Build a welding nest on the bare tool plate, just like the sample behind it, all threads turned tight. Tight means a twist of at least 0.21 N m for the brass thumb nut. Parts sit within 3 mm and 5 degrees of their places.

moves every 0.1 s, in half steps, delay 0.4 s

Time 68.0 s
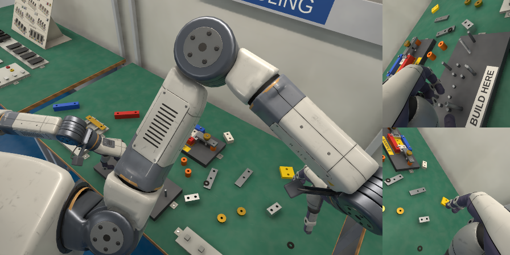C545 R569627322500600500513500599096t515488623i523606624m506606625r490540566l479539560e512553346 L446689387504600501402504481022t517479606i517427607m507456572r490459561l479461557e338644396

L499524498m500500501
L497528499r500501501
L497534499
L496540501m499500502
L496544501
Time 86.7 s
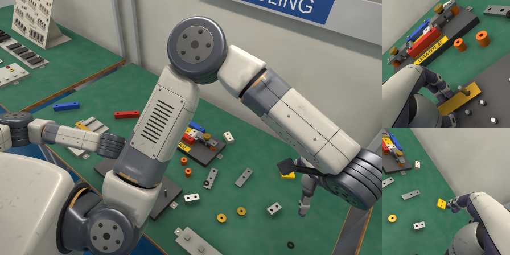C545 R571629335500600500521500598096t515488623i523606624m506606625r490540566l479539560e507556354 L468699396501600500435500424022t515472624i523434625m506435625r490457556l478458551e369652396

R515518604501540497500 L412462560500498500500i501499500m501499500r500501505l500500503
R516518605500538500500 L404482568t501501501r500500504l500500503
R518518604500538500500e456550542 L403494567r500500502
R519520606500538500500e461538532 L401498568498498501500r500500502l500500502
R517520607501538497500e467514515 L401498568
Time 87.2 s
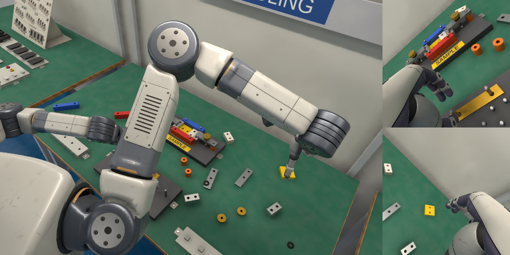C545 R576634361500600500549500587096t515488623i523606624m506606625r490540566l479539560e495566369 L460684402501600500435501424029t514475624i523431625m506431625r490459560l479461555e362644399

R517518610501536497500e481500504 L402498569500498500500l501500501
R518518609502534499500e493500500 L403498567
R518518609502532499500e507506503 L401498568500498500500
R518516601502526499500e512522511 L402498569
R516514584501520497500e510538518 L404502568501498502500
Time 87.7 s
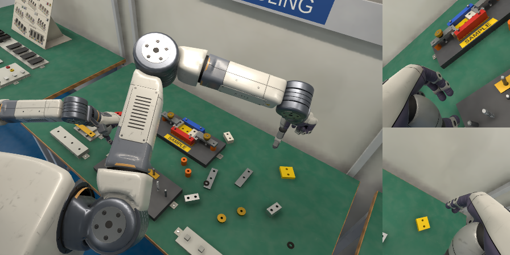C545 R580639387499600500574501567096t515488623i523606624m506606625r490540566l479539560e485576378 L436682419501600499436500423031t515476625i524430625m507430625r490459565l478461559e337640397

R511512563500514500500 L404508565
R506506537 L409526562500498500500
L421546554
L447562536
R501500497 L474562518e497516492
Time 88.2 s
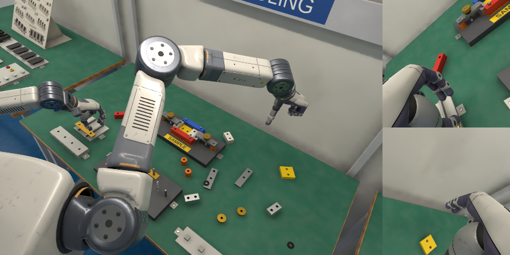C545 R584643412500600500588500547096t515488623i523606624m506606625r490540566l479539560e486580380 L413681436501600500437500423031t515476625i524430625m507430625r490459566l479461559e318636389

L493544505
hold
hold
hold
hold
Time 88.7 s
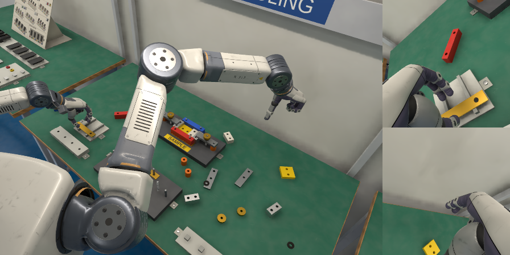C545 R585644417500600500590500544096t515488623i523606624m506606625r490540566l479539560e487583381 L396694447501600499437500422031t515476625i524430625m507430625r490459566l479461559e311638384

R502500499e492532513
Re486566526
Re487590531
Re493590524
Re501594519 L500502500
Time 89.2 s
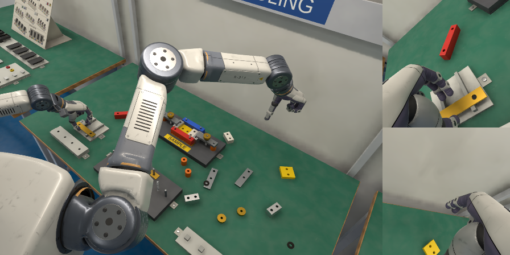C545 R585644417500600500590500544096t515488623i523606624m506606625r490540566l479539560e487583381 L396695447501600500437500422031t515476625i524430625m507430625r490459566l479461559e311638384

Re509598513
Re515602507
Re523598499 Le500500500
Re533612492
Re545618484
